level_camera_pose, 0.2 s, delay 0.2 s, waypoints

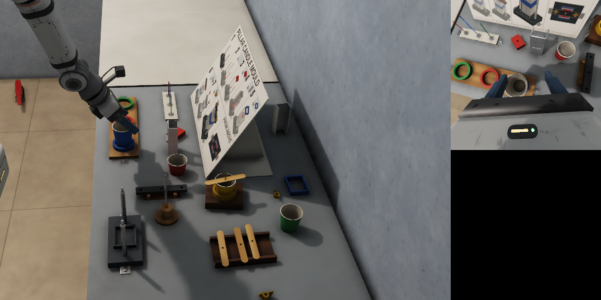R -217 905 1253, 53 80 27, 46 0 -89, 80. Base. Camera 1821, 4 62 78, 100 -6 0
R446726563553580527546500411080 B500500500

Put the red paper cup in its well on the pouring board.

R463726548557579522536499407080
